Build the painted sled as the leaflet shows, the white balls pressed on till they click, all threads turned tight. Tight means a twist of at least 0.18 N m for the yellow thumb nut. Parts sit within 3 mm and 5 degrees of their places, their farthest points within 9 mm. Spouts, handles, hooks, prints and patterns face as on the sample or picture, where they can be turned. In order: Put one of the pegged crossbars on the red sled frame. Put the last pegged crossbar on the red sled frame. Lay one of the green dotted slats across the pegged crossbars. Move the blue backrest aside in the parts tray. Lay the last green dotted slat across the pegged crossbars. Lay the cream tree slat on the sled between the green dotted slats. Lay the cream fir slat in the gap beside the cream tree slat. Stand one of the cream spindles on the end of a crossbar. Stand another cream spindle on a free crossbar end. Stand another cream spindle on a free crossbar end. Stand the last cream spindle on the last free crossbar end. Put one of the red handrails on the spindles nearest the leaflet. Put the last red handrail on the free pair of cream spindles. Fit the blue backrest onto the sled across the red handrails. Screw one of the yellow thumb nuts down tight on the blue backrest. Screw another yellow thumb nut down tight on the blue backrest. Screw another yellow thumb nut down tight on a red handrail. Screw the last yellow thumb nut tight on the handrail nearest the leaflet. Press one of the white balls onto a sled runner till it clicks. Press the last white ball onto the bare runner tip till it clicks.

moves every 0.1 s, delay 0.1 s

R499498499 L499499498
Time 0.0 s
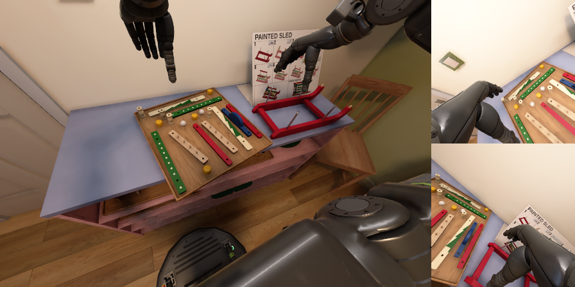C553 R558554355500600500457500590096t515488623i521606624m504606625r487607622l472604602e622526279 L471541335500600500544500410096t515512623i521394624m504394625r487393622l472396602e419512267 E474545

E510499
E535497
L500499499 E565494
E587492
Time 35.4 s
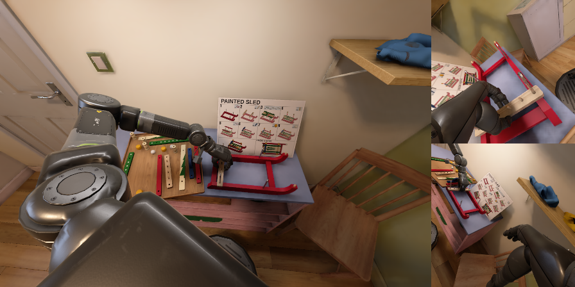C549 R648561273500600500464500593096t515488623i521606624m504606625r487607622l472604602e628560201 L504648342500600499400500509022t515473625i524436626m506436625r490457556l478458550e413564334 E534549

Lt500501500i500498500m500498500
Lt500502500i500498500m500498500
Lt500505500i500494500m500495500r500500501l500501501
Lt500504500r500502503l501503503
L499499499t500501500i500496500r500501506l500501504
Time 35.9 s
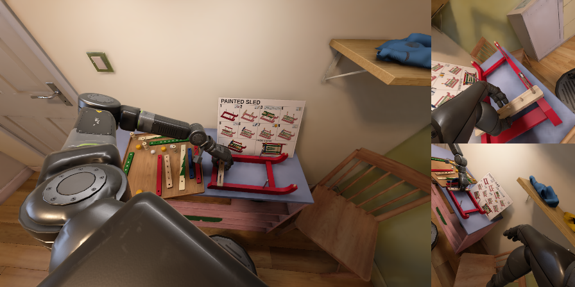C549 R648561273500600500464500593096t515488623i521606624m504606625r487607622l472604602e628560201 L504648342500600499400500509028t515476625i524433626m506433625r490458556l478458551e413564335 E534549

L499497499r500501504l500501503
L498489499r500500503l500500506
L495479500500499500500r500500502
L483473501500497500500
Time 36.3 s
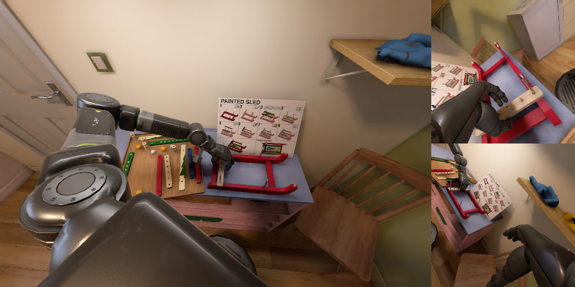C549 R648561273500600500464500593096t515488623i521606624m504606625r487607622l472604602e628560201 L504646341500600499400500509033t515477625i524429626m506429625r491460561l478460555e412564334 E534549

L469473500500495500500i500501500r500500502
L457481500500494500500r500500502
L450490500500492500500
L447498500500491500500r499500502
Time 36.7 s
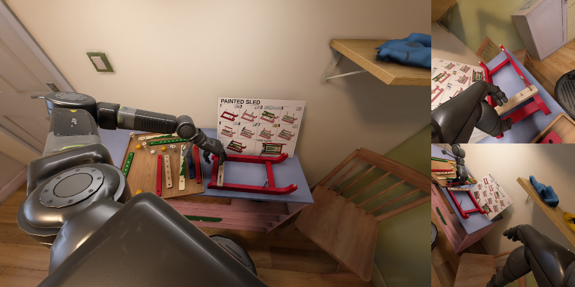C549 R648561273500600500464500593096t515488623i521606624m504606625r487607622l472604602e628560201 L493637342500600499400500502033t515477625i524430626m506429625r491460564l478460559e400558326 E534549

L447502501500491500500
L448505501500491500500
L448506501500491500500r500500501
L448507501500491501500e479490465
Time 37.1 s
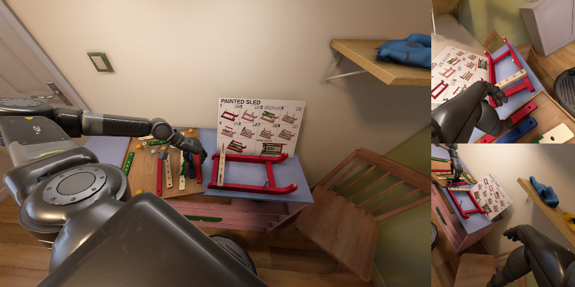C549 R648561273500600500464500593096t515488623i521606624m504606625r487607622l472604602e629560201 L471637342501600500401501489033t515477625i524430626m506429625r490460566l478460559e386553311 E534549

L448507502500491501500e482491466
L449508501500492500500e485495467
L452509501500493500500
L461511501500495500500
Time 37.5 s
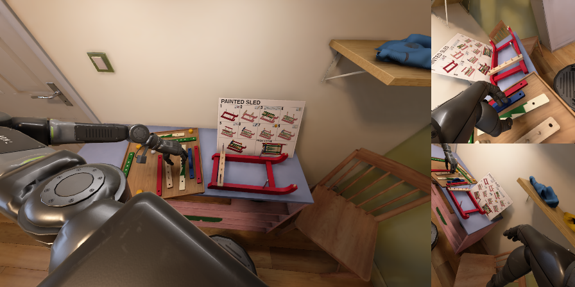C549 R648561273500600500464500593096t515488623i521606624m504606625r487607622l472604602e629560201 L450640343500600500403500477033t515477625i524430626m506429625r490460566l478460559e379549296 E534549

L472511501500497501500
L485511501500498501500
L495509501
L501506500
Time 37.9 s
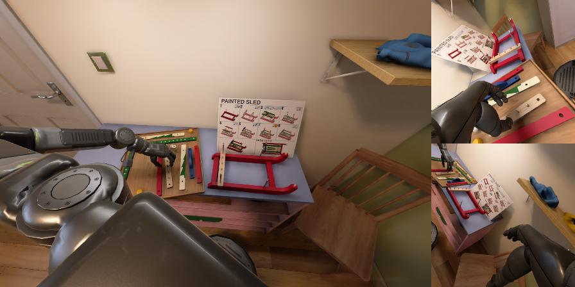C549 R648561273500600500464500593096t515488623i521606624m504606625r487607622l472604602e629560201 L437645343500600500404500471033t515477625i524430626m506429625r490460566l478460559e377550290 E534549

L501503500
L501501500
hold
hold
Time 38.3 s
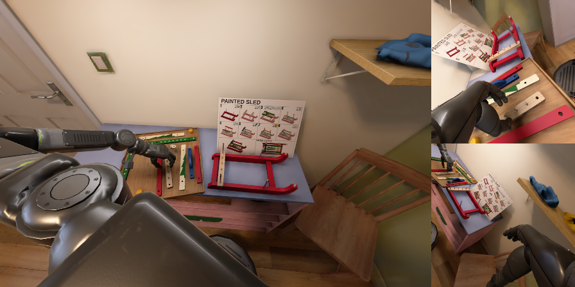C549 R648561273500600500464500593096t515488623i521606624m504606625r487607622l472604602e629560201 L437647343500600500404500471033t515477625i524430626m506429625r490460566l478460559e377550291 E534549

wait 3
L501500501
L502500501
hold
hold
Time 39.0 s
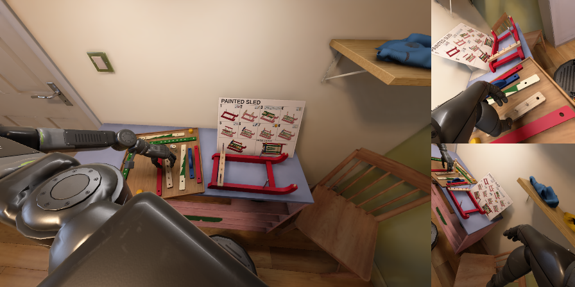C549 R648561273500600500464500593096t515488623i521606624m504606625r487607622l472604602e629560201 L438647343500600500404500471033t515477625i524430626m506429625r490460566l478460559e377550292 E534549

L500499500
hold
L500502501
L499506502
L499511502
L499514501
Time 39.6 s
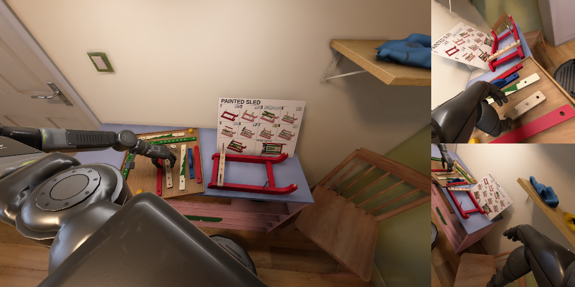C549 R648561273500600500464500593096t515488623i521606624m504606625r487607622l472604602e629560201 L437649344500600500404500471033t515477625i524430626m506429625r490460566l478460559e377551293 E534549

L500515500
L501514500
L501512500
L500509500
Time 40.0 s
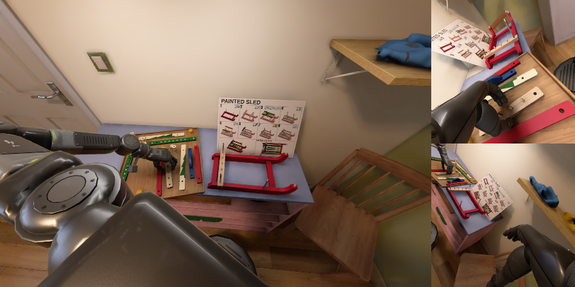C549 R648561273500600500464500593096t515488623i521606624m504606625r487607622l472604602e629560201 L437655343500600500404500471033t515477625i524430626m506429625r490460566l478460559e379553296 E534549

L500506500
L500503500
hold
hold
